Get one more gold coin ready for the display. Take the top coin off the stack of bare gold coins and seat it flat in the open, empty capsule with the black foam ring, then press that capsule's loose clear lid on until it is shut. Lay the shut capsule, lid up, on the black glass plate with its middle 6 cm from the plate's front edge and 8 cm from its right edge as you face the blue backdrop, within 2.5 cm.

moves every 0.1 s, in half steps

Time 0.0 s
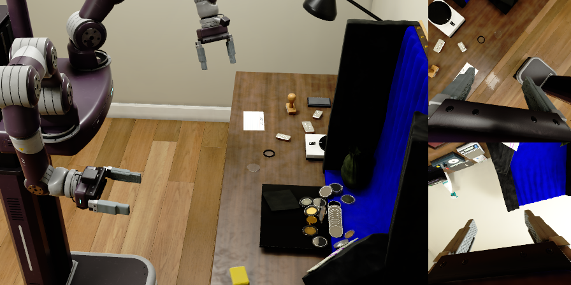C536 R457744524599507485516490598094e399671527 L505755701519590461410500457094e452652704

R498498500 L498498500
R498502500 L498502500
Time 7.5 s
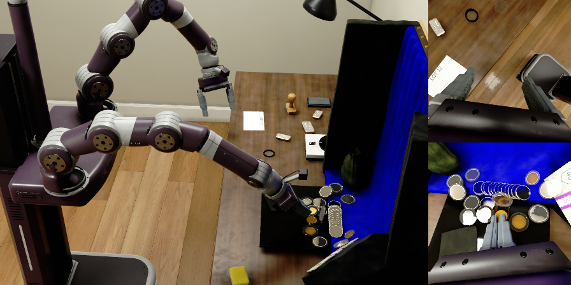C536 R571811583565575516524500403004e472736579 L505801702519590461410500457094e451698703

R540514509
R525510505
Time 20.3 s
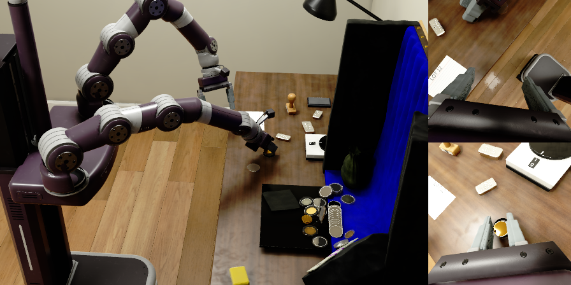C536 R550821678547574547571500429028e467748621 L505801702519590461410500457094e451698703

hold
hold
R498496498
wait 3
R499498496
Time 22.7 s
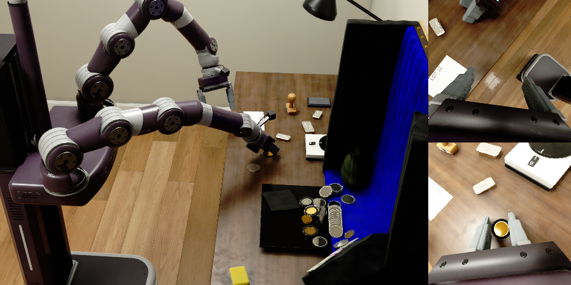C536 R551822678547574547571500429034e467751621 L505801702519590461410500457094e451698703

hold
R490484488500502500505
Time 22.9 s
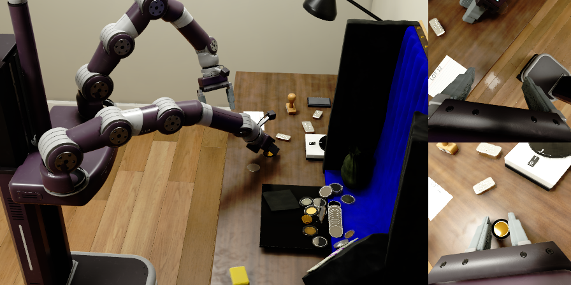C536 R551822678547574547571500429034e467751621 L505801702519590461410500457094e451698703

R479472475500502502517
R465466456498502502500
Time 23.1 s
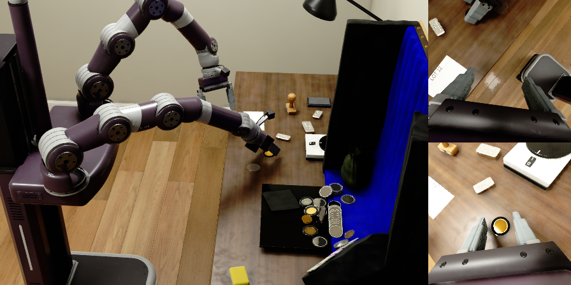C536 R550820676548574547570500429051e466745620 L505801702519590461410500457094e452698703

R454474439496502503510
R446486431497504505500
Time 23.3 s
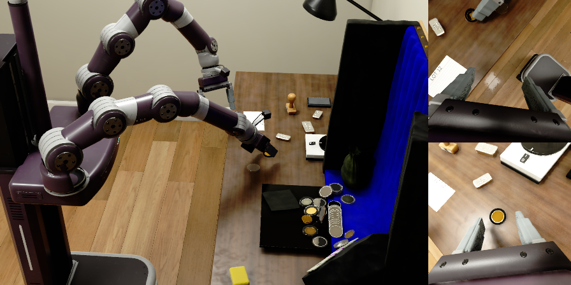C536 R545817669547575546569500428061e464737617 L505801702519590461410500457094e452698703

R446500431495504507500
R457508445
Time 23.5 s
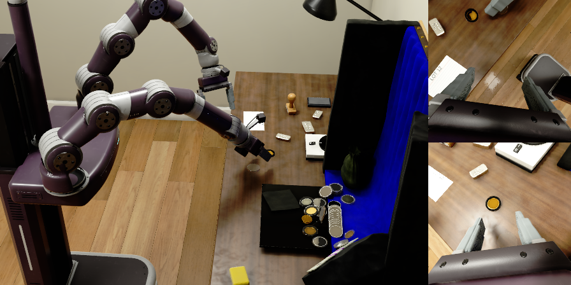C536 R540817662547577544568500427061e462731614 L505801702519590461410500457094e452698703

R468512461
R481508477
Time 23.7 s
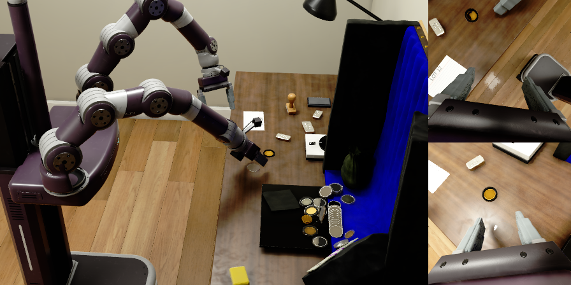C536 R537818658546577543568500427061e460730611 L505801702519590461410500457094e452698704

hold
hold
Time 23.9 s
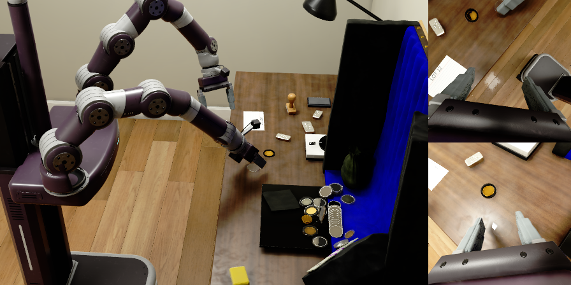C536 R537818657546577543568500427061e459730611 L505801702519590461410500457094e452698703

hold
hold
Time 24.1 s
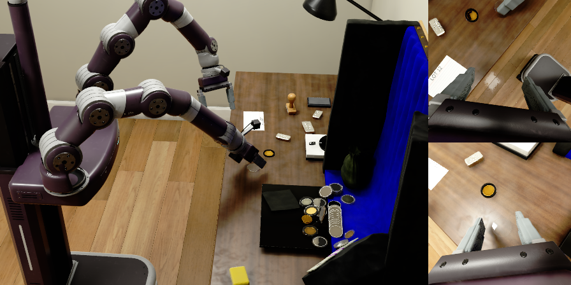C536 R536818657546578543568500427061e460730611 L505801702519590461410500457094e452698703

R498498498500502500500
R498502498500502500497
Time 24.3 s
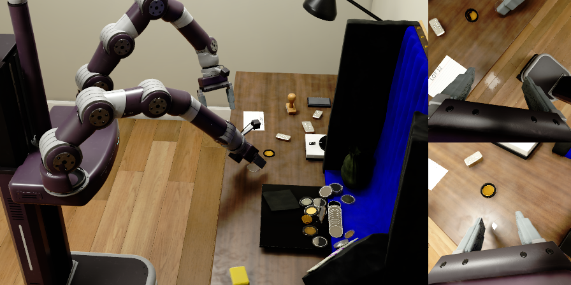C536 R536819657546578543567501426061e460730611 L505801702519590461410500457094e452698703

R498510500
R498514500500500500497
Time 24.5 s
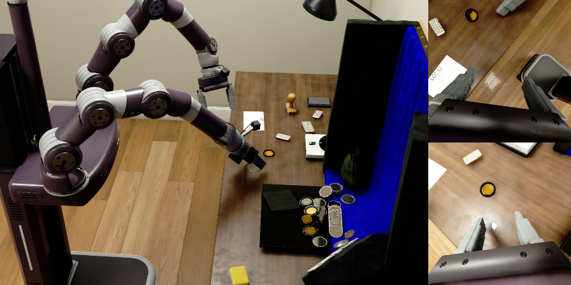C536 R536820657546578543568501426055e460731611 L505801702519590461410500457094e452698703

R498514500
R498514500
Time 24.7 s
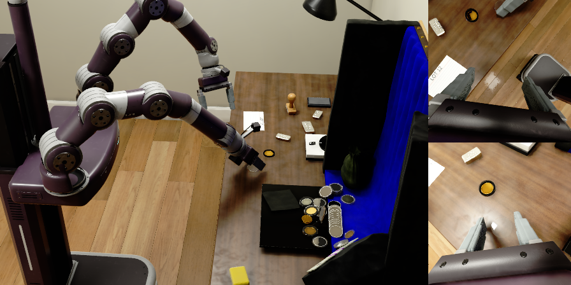C536 R537822657546578543567501426055e460732612 L505801702519590461410500457094e452698703

R498512498
R498506498
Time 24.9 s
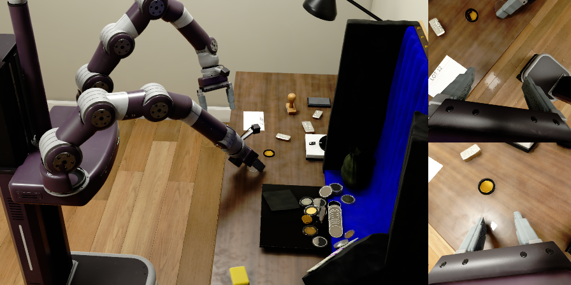C536 R536823657546578543567501426055e460734612 L505801702519590461410500457094e452698703

hold
hold
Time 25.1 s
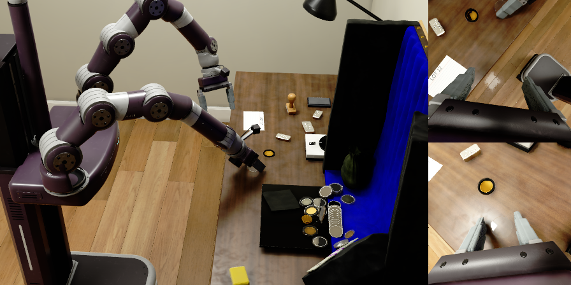C536 R536823657546578543567501426055e460734612 L505801702519590461410500457094e452698703

R498498498500500498479
hold
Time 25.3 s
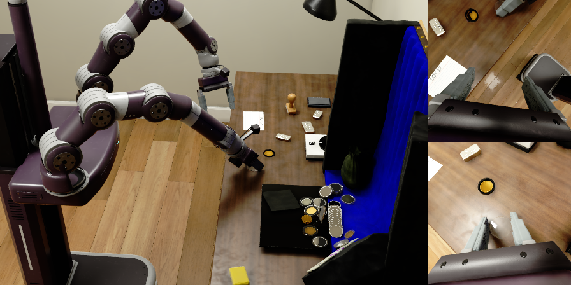C536 R536823657547578542567500426043e460734612 L505801702519590461410500457094e452698703

R498498498500500500500
hold
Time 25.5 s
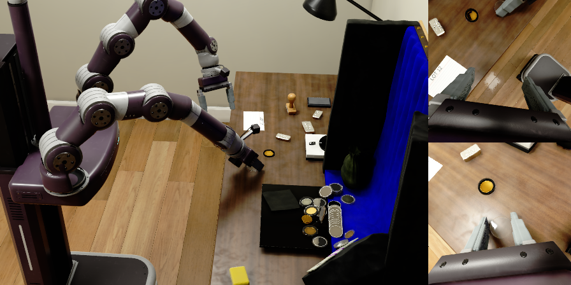C536 R536823657546578542568500426043e460734612 L505801702519590461410500457094e452698703

hold
hold
R506482509500498500500
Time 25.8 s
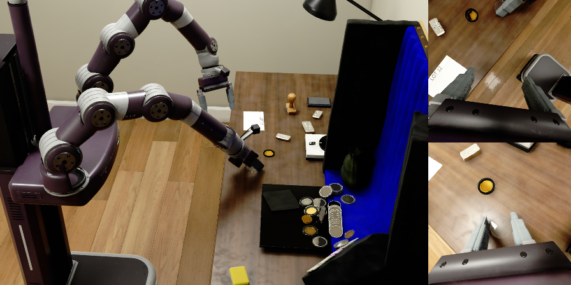C536 R536824657546578542567500426043e460734612 L505801702519590461410500457094e452698703

R517468523
R530468543500498500500
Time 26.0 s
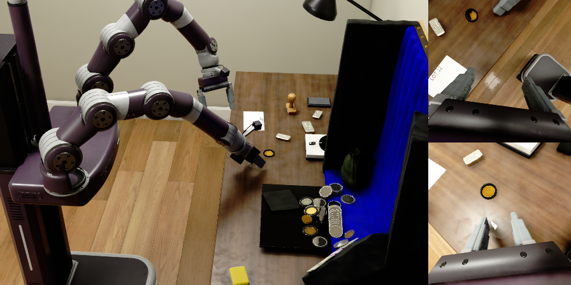C536 R538820660546578543568500427043e462732613 L505801702519590461410500457094e452698703

R544476561500496498500
R549490566502496498500
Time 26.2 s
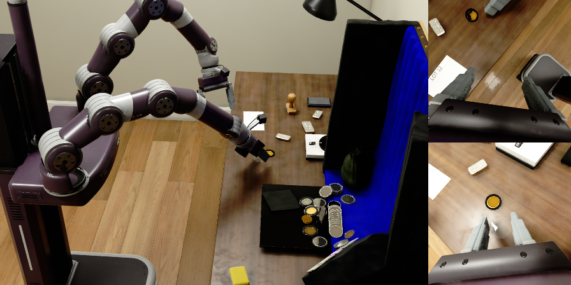C536 R543818666545578543569500428043e464734617 L505801702519590461410500457094e452698703

R546504563502496498500
R535512544
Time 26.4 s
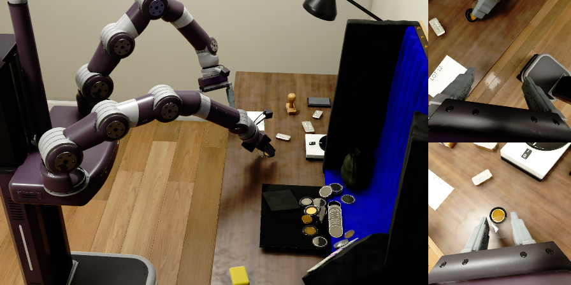C536 R546818672544578544570500429043e466742620 L505801702519590461410500457094e451698703

R522514528
R511508514
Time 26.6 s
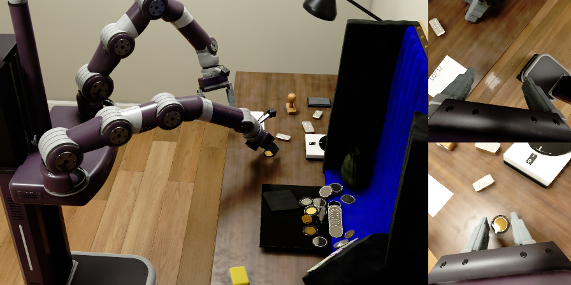C536 R550820677544578544571500429043e467748621 L505801702519590461410500457094e451698703

hold
hold
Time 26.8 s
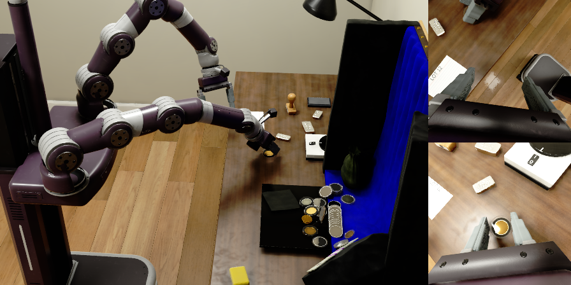C536 R551821677545578544571500429043e467750622 L505801702519590461410500457094e451698703

hold
R496500499
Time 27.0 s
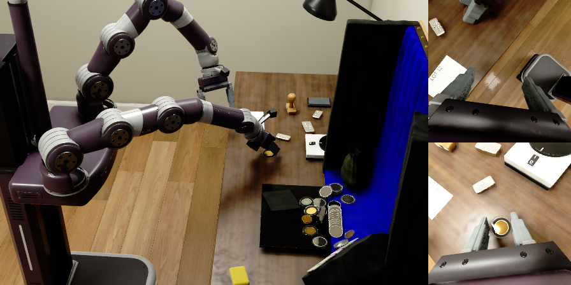C536 R551821677545578544571500429043e467750622 L505801702519590461410500457094e451698703

R496502499
R498502498
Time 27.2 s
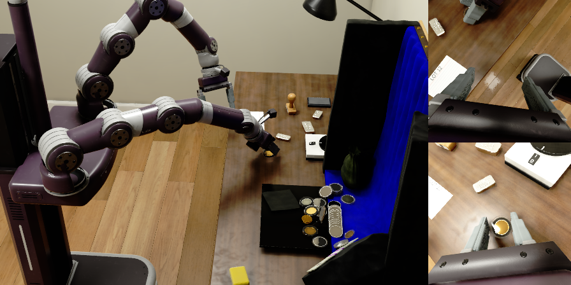C536 R550822677545578544571500429043e467751622 L505801702519590461410500457094e451698703

R498502498
R497504496
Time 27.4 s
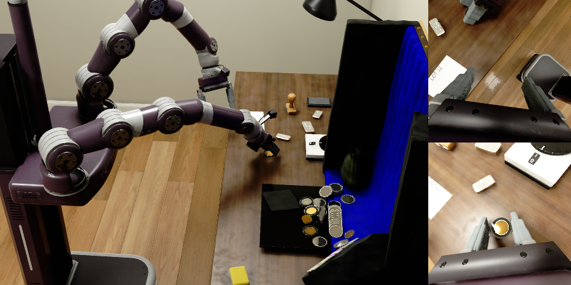C536 R551822677545578544571500429043e467751622 L505801702519590461410500457094e451698703

R495506497
R495506497
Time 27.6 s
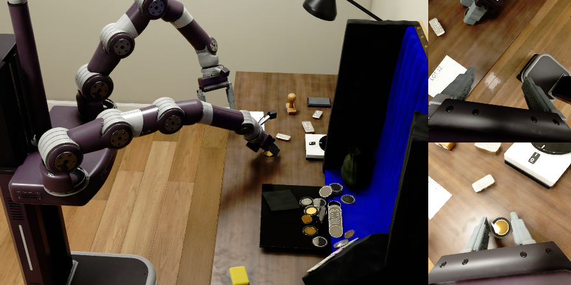C536 R551822677545577545571500429043e467751622 L505801702519590461410500457094e451698703

R495510497
R495514495
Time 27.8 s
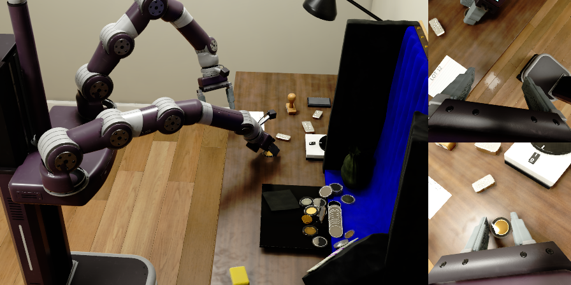C536 R551822677546577545571499429043e467751622 L505801702519590461410500457094e452698703

R495518495
hold
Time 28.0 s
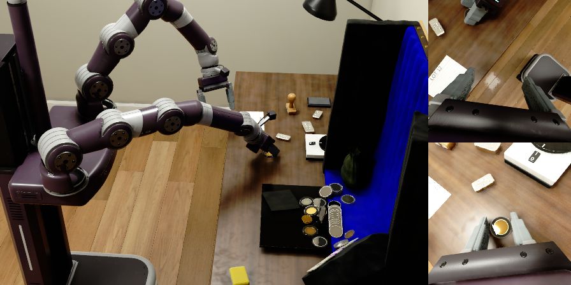C536 R551823677545577545571500429043e467752622 L505801702519590461410500457094e452698703

hold
R495492493
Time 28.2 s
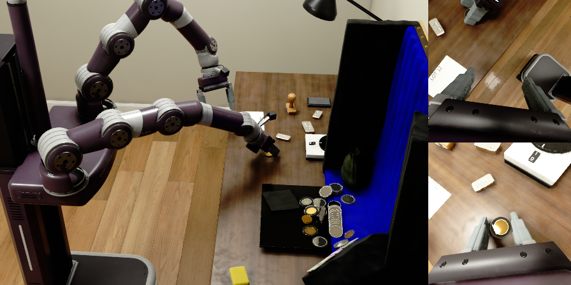C536 R550823677545577545571500429043e467752621 L505801702519590461410500457094e452698703

R497472486
R500444469500502500500
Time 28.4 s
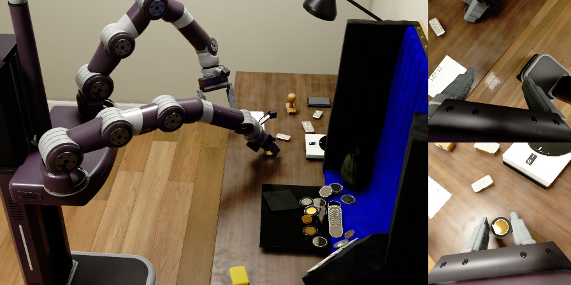C536 R551820676545578544570500429043e467749621 L506802702519590461410500457094e452698703

R498432445500504502500
R497444419500508502500
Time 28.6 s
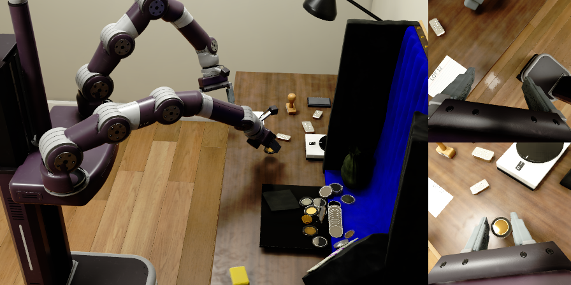C536 R551813669546577544569500428043e467740618 L505801702519590461410500457094e451698703

R500464400498514500500
R500482392498516500500
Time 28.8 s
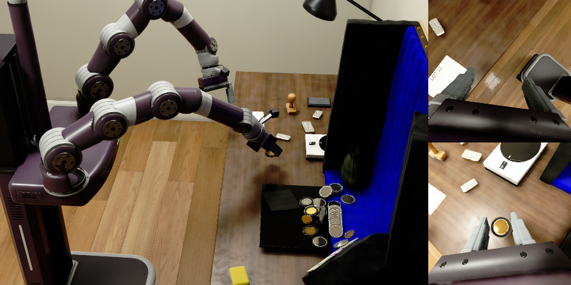C536 R552810658548577541565500424043e467733613 L505801702519590461410500457094e451698703

R500494390498516502500
R499498388500516502500
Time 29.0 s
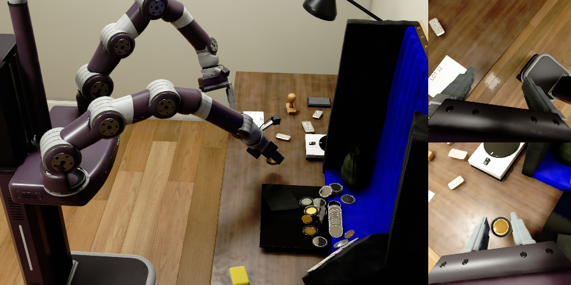C536 R552810647550578538560500420043e467729608 L505801702519590461410500457094e452698703

R499498388500518500500
R499498388500518500500
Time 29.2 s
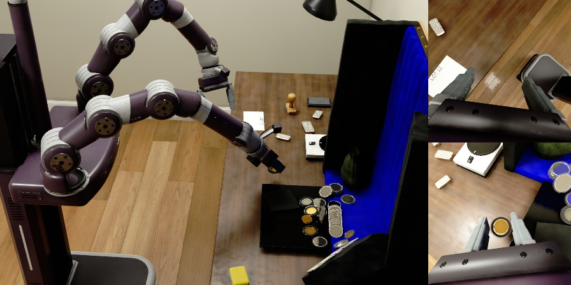C536 R553809638552577536556501417043e466726603 L505801702519590461410500457094e452698704

R499500388498516500500
R499500388498516500500
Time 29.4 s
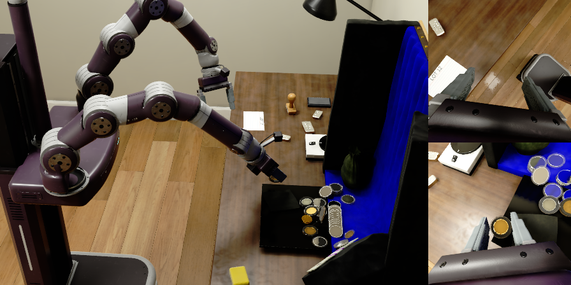C536 R553810624554578532550500414043e466724597 L505801702519590461410500457094e452698704

R499500388500518500500
R499498388500518500500
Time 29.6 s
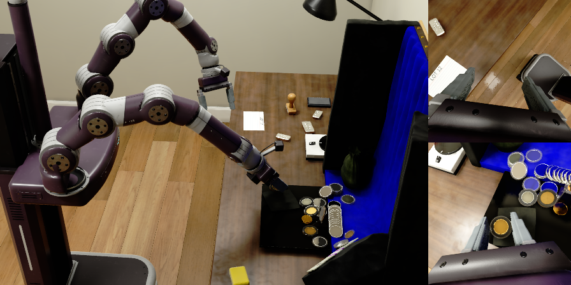C536 R554810612556577528544501410043e465723592 L505801702519590461410500457094e452698704

R499500388498518500500
R500502390498518500500
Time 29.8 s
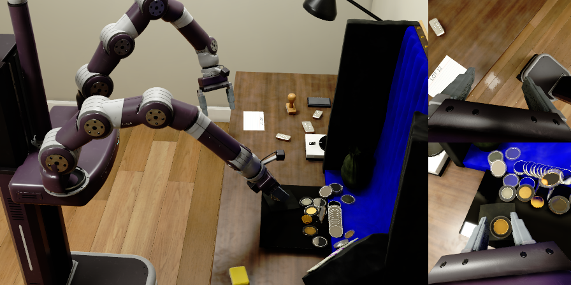C536 R554810600558578524539500408043e465722587 L505801702519590461410500457094e452698704

R500508392500516500500
R500518404500514500500
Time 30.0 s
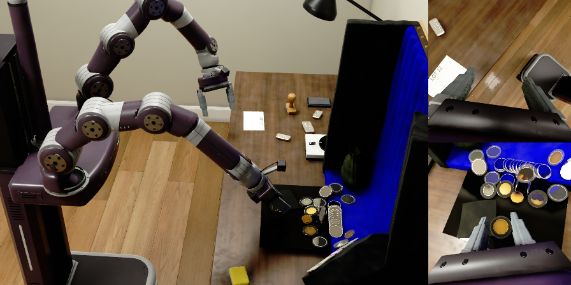C536 R554810592559578522535500406043e465723581 L505801702519590461410500457094e452698704

R499528421500510500500
R498528443
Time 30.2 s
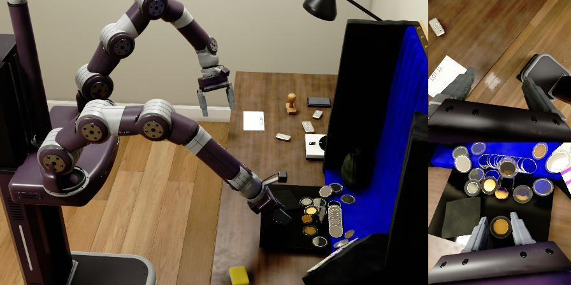C536 R555814581560578520531501405043e466725577 L505801702519590461410500457094e451698704

R497520464500504498500
R499510482
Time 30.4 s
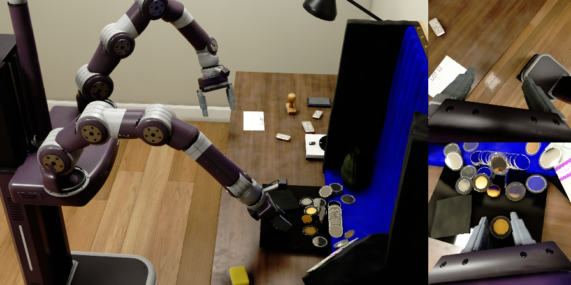C536 R555816578560578519529500404043e466728575 L505801701519590461410500457094e451698704

hold
hold
hold
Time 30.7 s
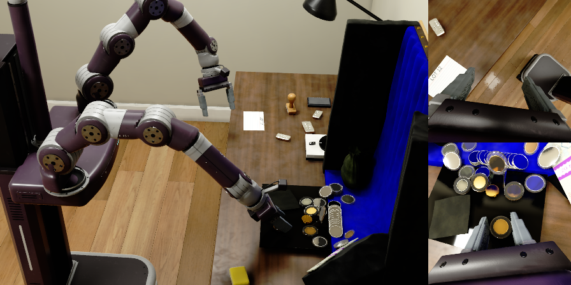C536 R555817578560578519529500404043e466728575 L505801702519590461410500457094e451698704

hold
hold
R498498500
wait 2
R496498501
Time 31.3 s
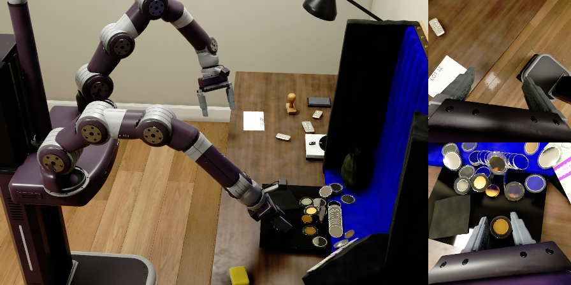C536 R555817578560578519529500404043e466728575 L505801702519590461410500457094e451698704

R496500501
R498502500498498500500
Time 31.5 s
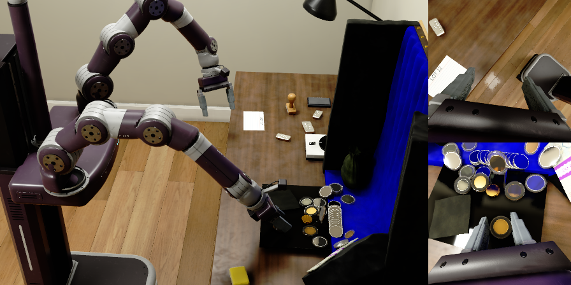C536 R555817578560577519529500404043e466728575 L505801702519590461410500457094e451698704

R498504500
R498502500
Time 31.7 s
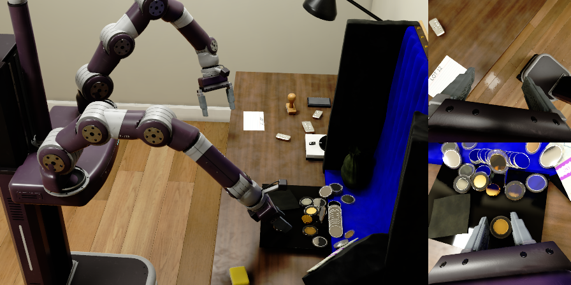C536 R555818579560578518530499405043e466729575 L505801702519590461410500457094e451698704

R498504500
hold
